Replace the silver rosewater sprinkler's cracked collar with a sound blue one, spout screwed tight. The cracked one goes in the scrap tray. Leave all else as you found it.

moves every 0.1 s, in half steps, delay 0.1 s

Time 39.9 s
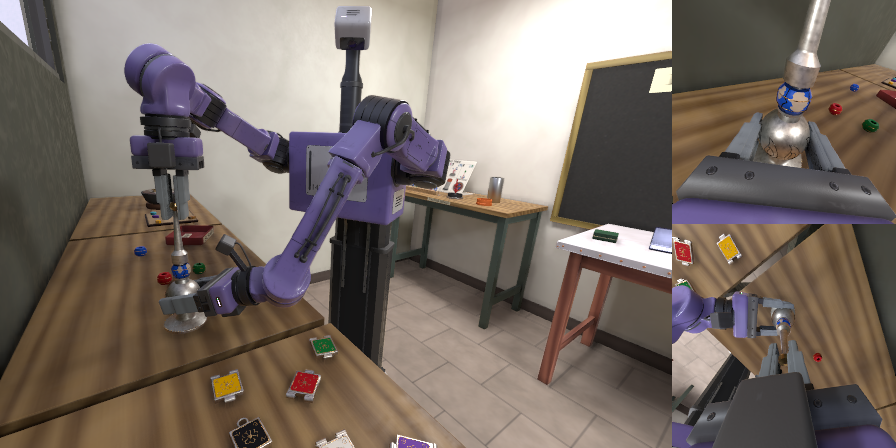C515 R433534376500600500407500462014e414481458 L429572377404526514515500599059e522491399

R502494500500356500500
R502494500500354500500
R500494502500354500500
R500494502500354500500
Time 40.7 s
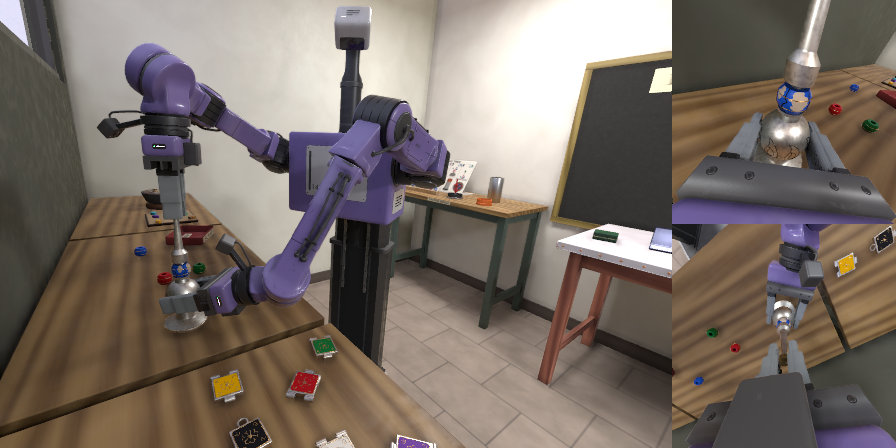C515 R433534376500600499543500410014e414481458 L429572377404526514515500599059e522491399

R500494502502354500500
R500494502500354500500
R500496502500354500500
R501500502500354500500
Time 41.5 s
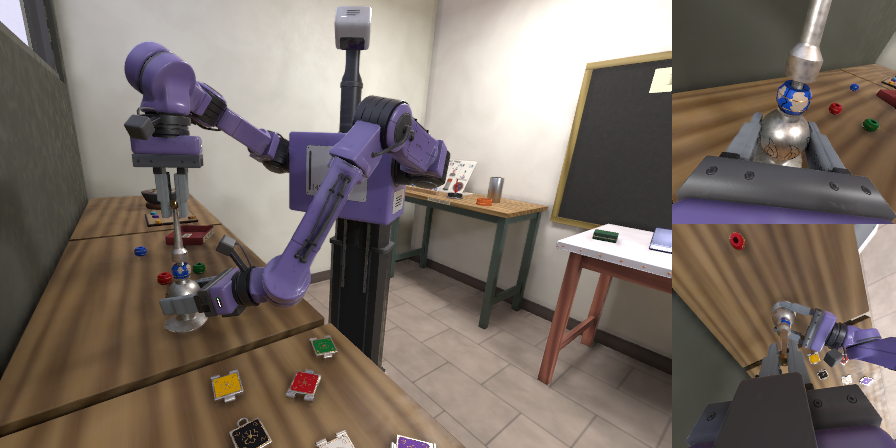C515 R433533376500600500587500549015e414480458 L429572377404526514515500599059e522491399

R501498502500354500500
R501498502500354500500
R502498500500354500500
R500498500500354500500
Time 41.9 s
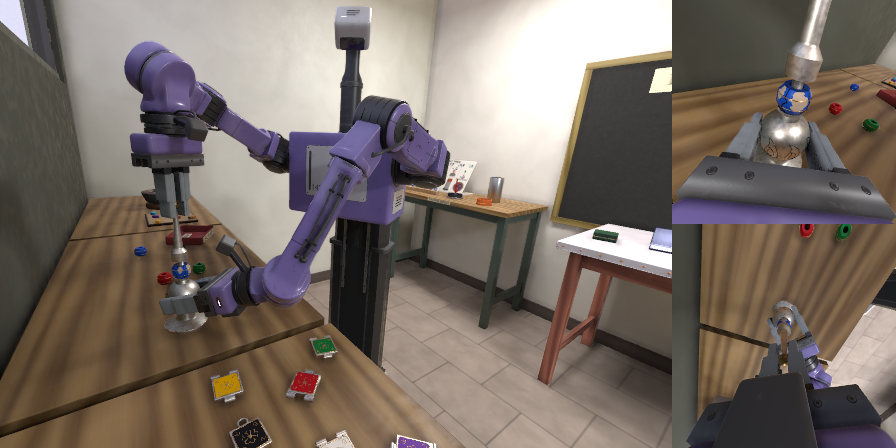C515 R433533376500600500524500597015e414480458 L429572377404526514515500599059e522491399

R500498500500354500500
R500500500500354500500
R500500502500354500500
R500498502500362500500
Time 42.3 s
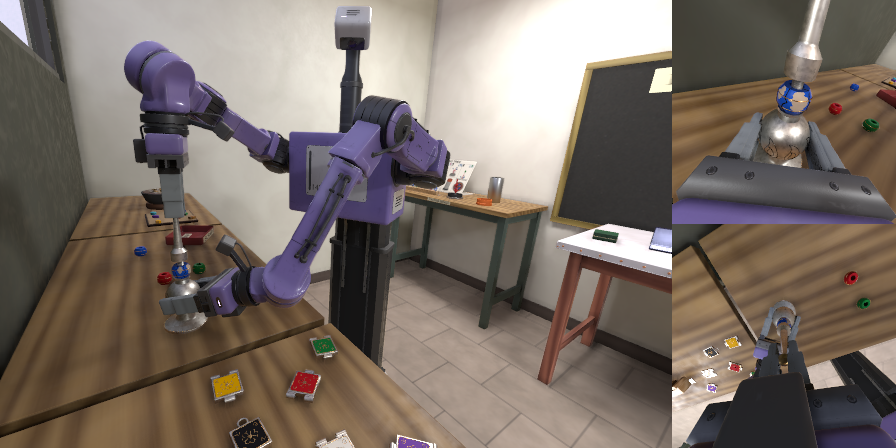C515 R433533376500600500445500584015e414480458 L429572377404526514515500599059e522491399

R501498502500400500500
R502498500500444500500
hold
hold
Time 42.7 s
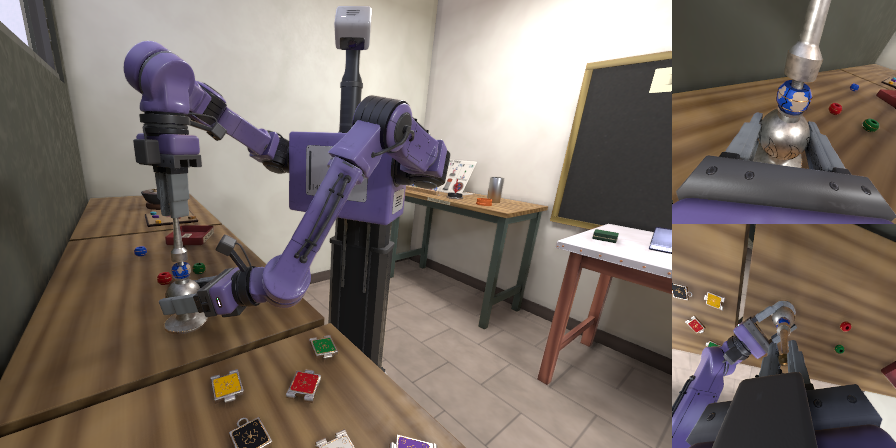C515 R433533376500600500410500544015e414480458 L429572377404526514515500599059e522491399

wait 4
R501498502
hold
hold
hold
R500488500500510502500
R500478500500520502500
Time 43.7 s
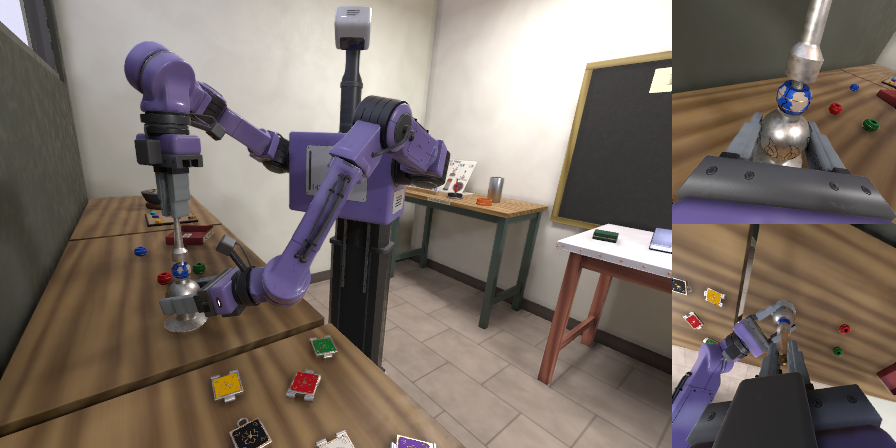C515 R433533376500600500410500544015e414480458 L429572377404526514515500599059e522491399

R494462501500526500500
R485460501500528500500
R463492500500526500500
R441536499500524500500
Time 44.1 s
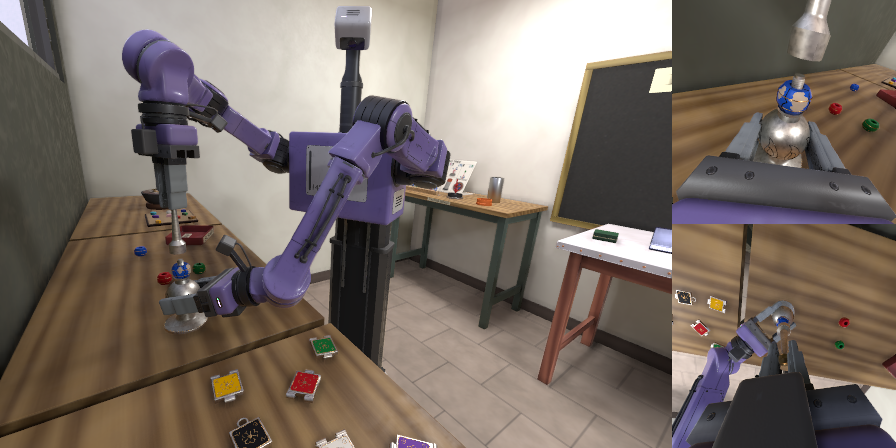C515 R432528376500600500417500556015e415478459 L429572377404526514515500599059e522491399

R422576499500522500500
R415596497500522500500
R417604497500520500500
R422606499500520500500
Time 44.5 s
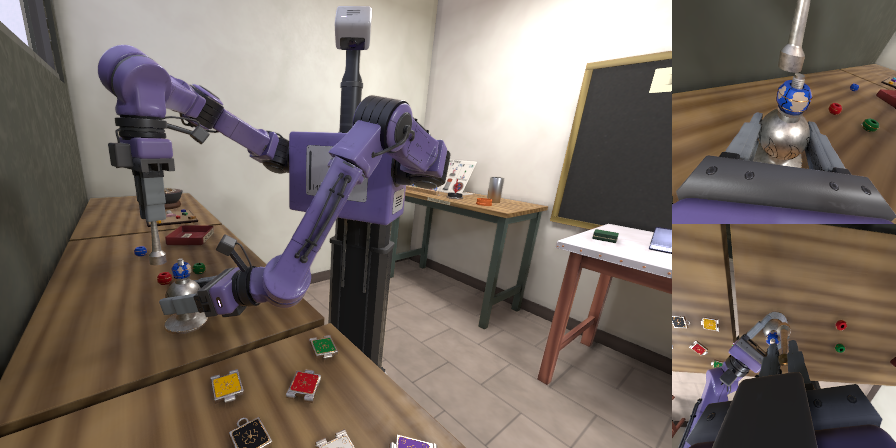C515 R420539376500600500425500566015e409485459 L429572377405526514515500599059e522491399

R434606499500518500500
R449602500500518502500
R467584499500514502500
R484564500500510502500
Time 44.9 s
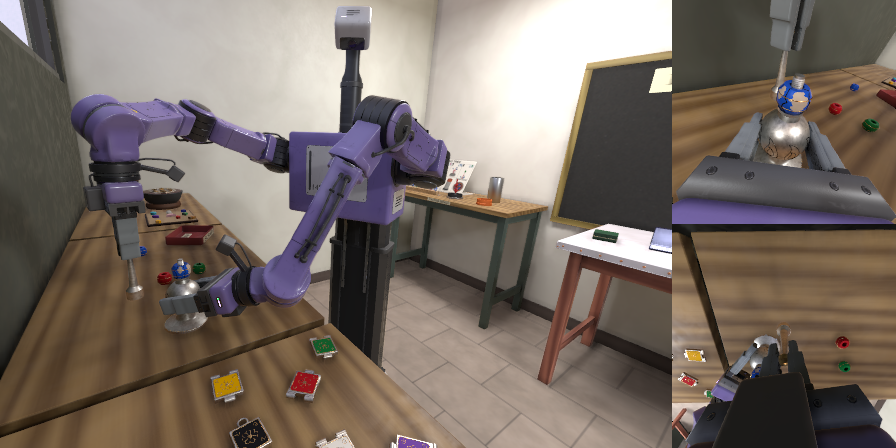C515 R409557375500600500432500573015e405494459 L429572377405526514515500599059e522491399

R496542499
R501530502
R502516500
hold
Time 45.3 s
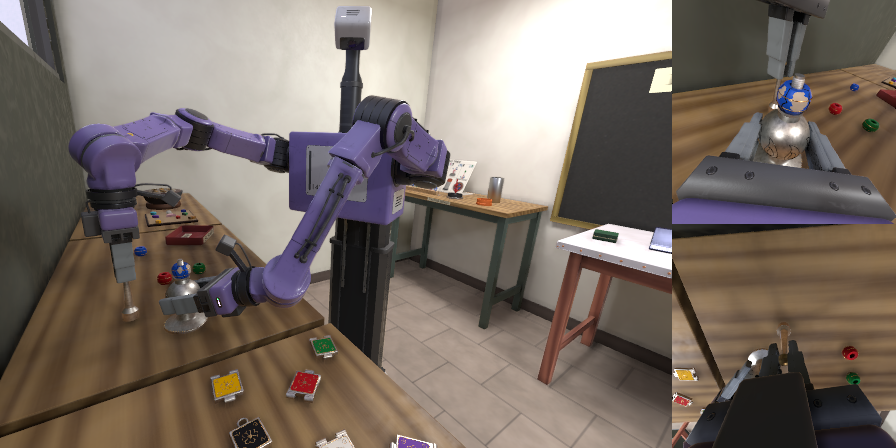C515 R408564375499600500434499575015e405497458 L429572377404526514515500599059e522491399

hold
hold
hold
R500498500500500500533
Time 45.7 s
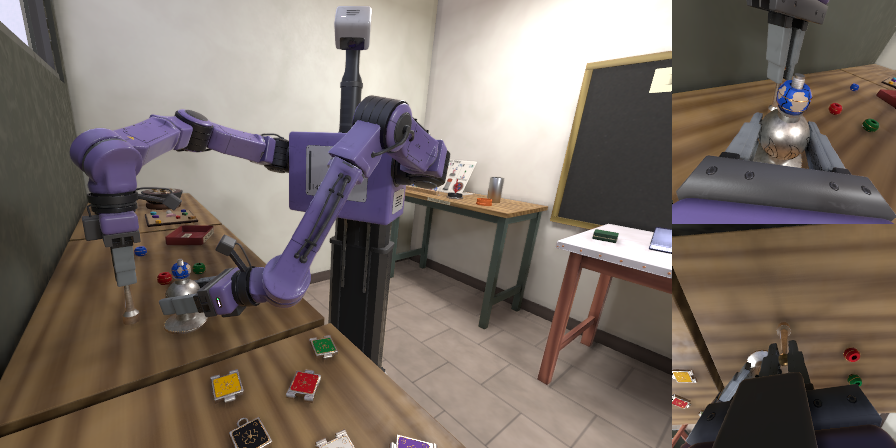C515 R408565375499600500434499575015e405497458 L429572377404526514515500599059e522491399

hold
R500500502
hold
R501494502
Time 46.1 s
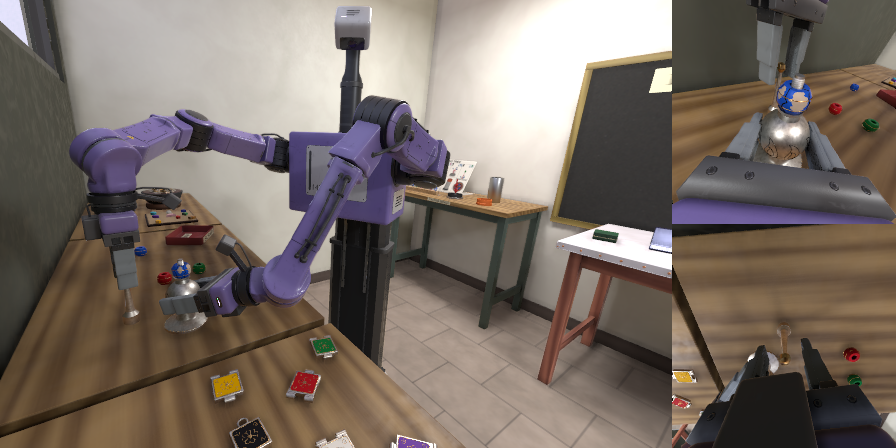C515 R408565375500600500434499575048e405497458 L429572377404526514515500599059e522491399

R500482500
R504458501
R512434501
R536424502
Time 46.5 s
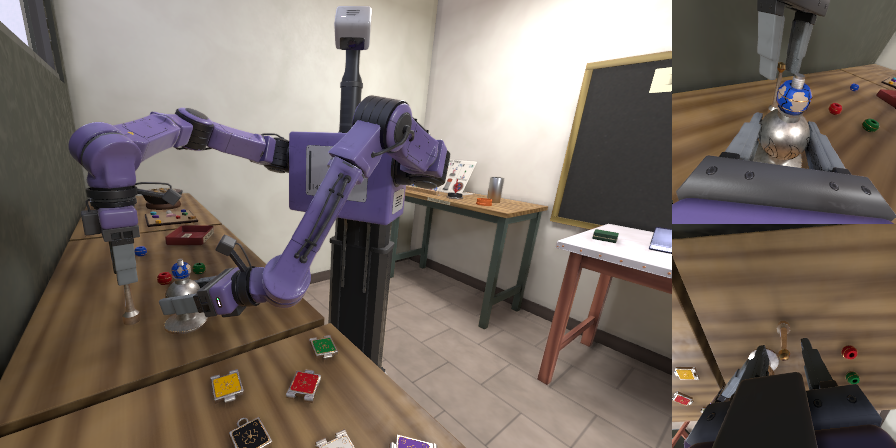C515 R408560375499600500434500575048e405494459 L429572377405526514515500599059e522491399

R575434503
R608456504
R628478505500500500500
R614504506
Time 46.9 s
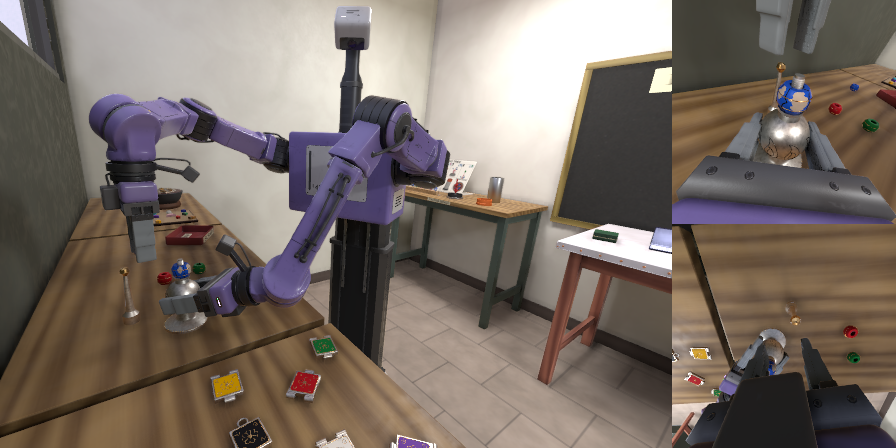C515 R423551376499600500434499576048e408489458 L429572377404526514515500599059e522491399

R581532504
R542548504
R518550502
R506538501
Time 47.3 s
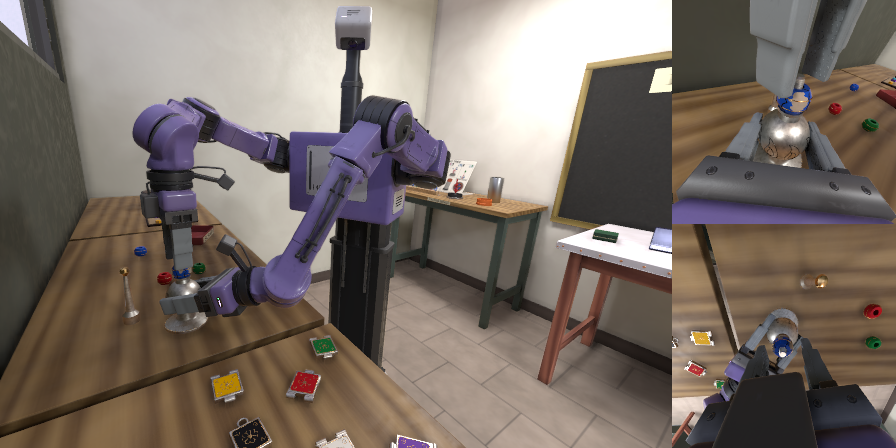C515 R433557376499600500435499576048e410491456 L429572377404526514515500599059e522491399

hold
hold
hold
hold
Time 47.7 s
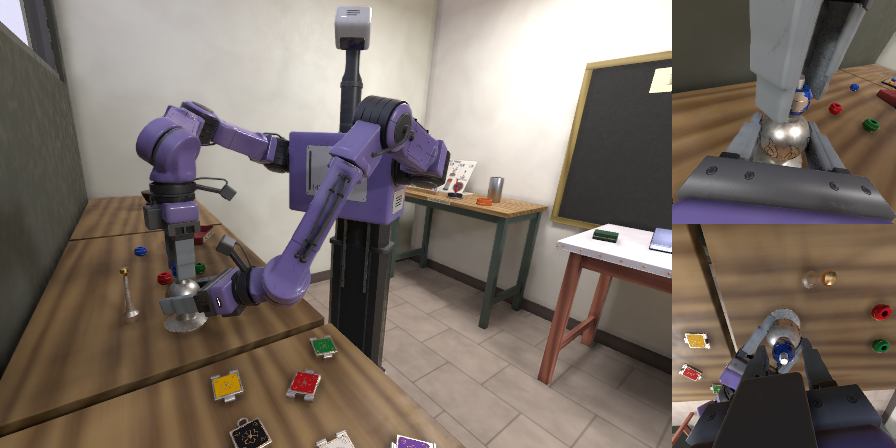C515 R433560376500600500434500576048e410492456 L429572377404526514515500599059e522491399

hold
R500500500
R500500500
hold
R500500500
hold
R500500500
R500500500
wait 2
R500500500500500500492
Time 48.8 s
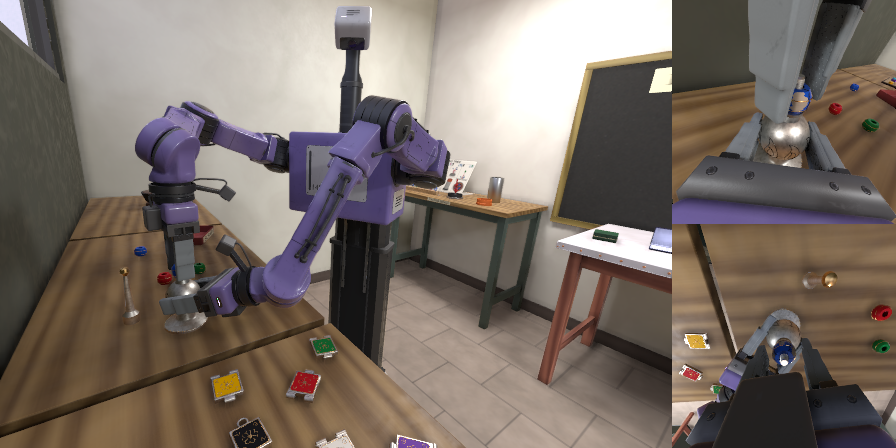C515 R433560376500600500434500576048e410492456 L429572377404526514515500599059e522491399

hold
R500500500500500500492
hold
R500498500500500500492
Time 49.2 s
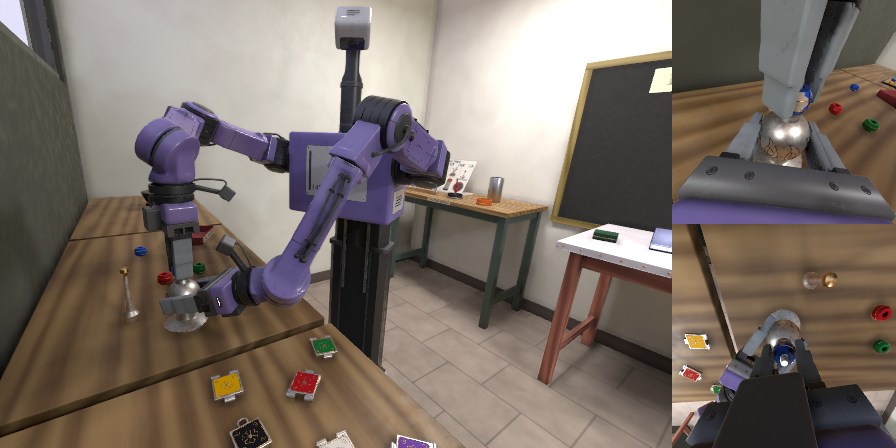C515 R433560376500600500435500576032e410492456 L429572377404526514515500599059e522491399

hold
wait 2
R501492502500500500492
R501480502
R501462502
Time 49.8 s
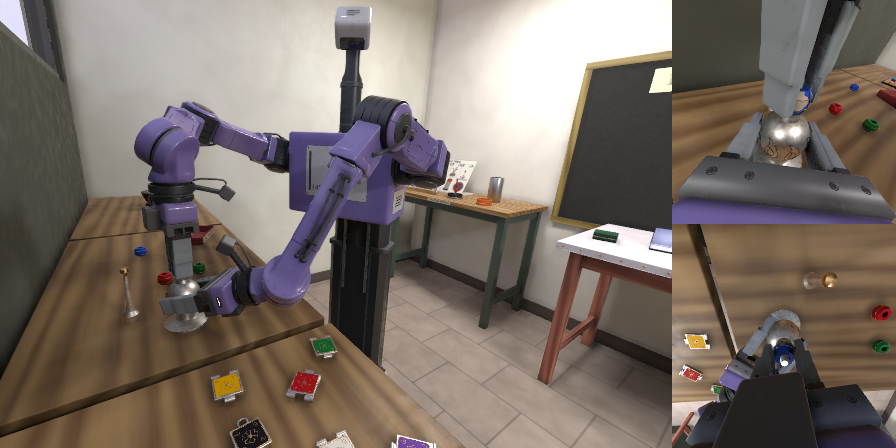C515 R433560376500600500435500576030e410492456 L429572377404526514515500599059e522491399

R500442500
R495434511500508500500
R487436528500520500500e487458532
R474454560500530500500
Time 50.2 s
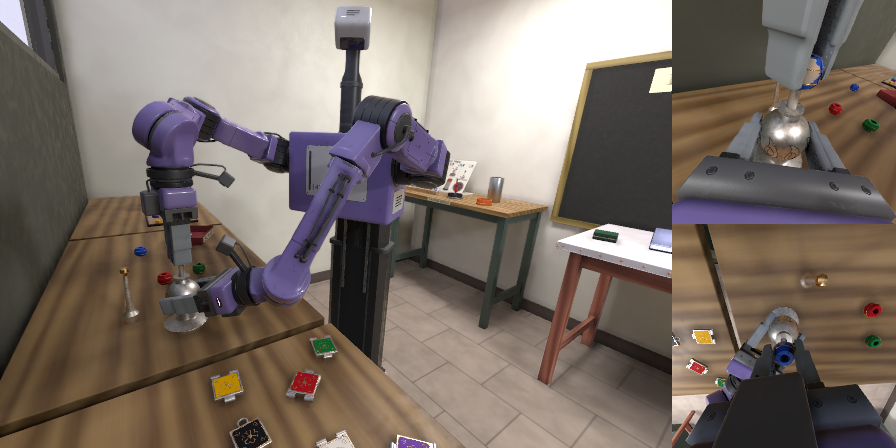C515 R433551377500600500436500577030e410487458 L429572377404526514515500599059e522491399

R460472591500534500500
R449490615500532500500
R442502628500528498500
R440512634502524499500
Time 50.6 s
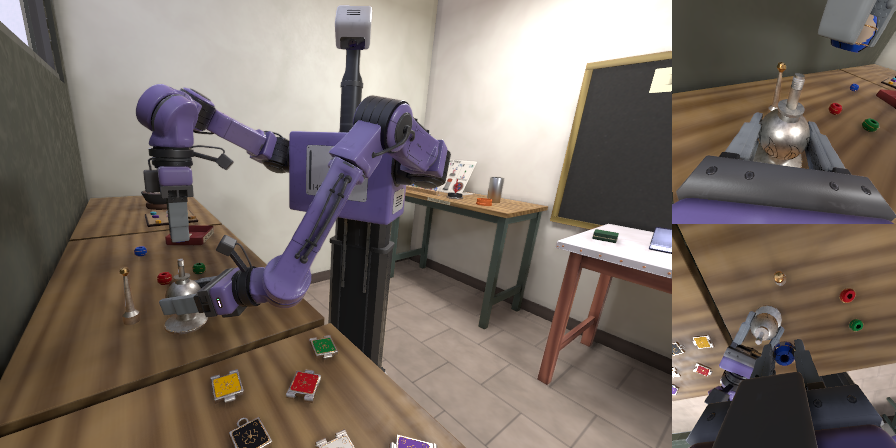C515 R426546391499600499451500587030e398482473 L429572377404526514515500599059e522491399

R440516634502520499500
R440520634502518500500
R441522632502516500500
R440524634502518500500
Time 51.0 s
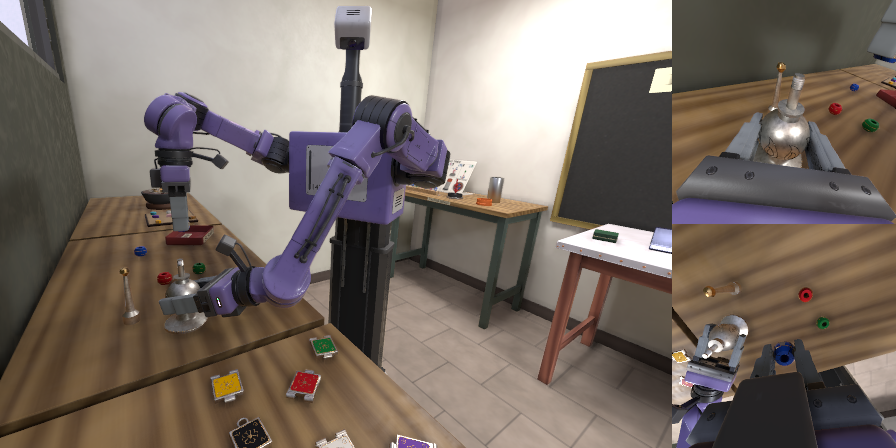C515 R417549412500600499461501592030e388485494 L429572377404526514515500599059e522491399

R440524634502520500500
R441526632502524500500
R441526632502524500500
R441526632502524500500
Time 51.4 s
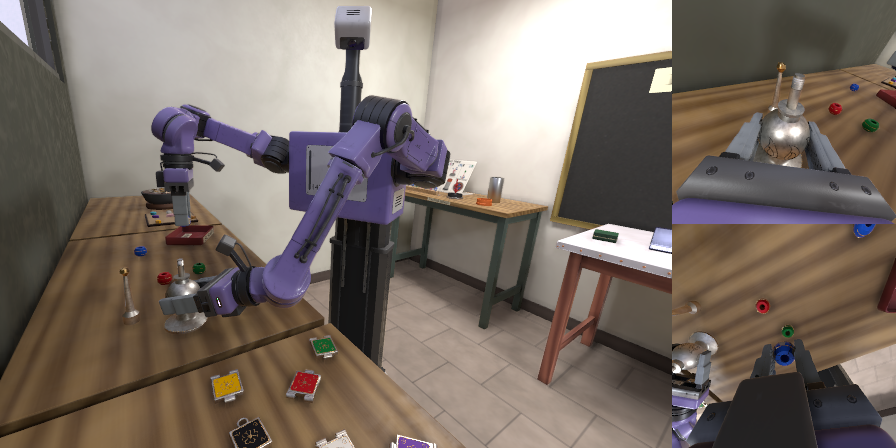C515 R407553433500600499472501596030e383493517 L429572377404526514515500599059e522491399

R443526633502522500500
R443526633502520500500
R445528631502518500500
R444530629502518500500
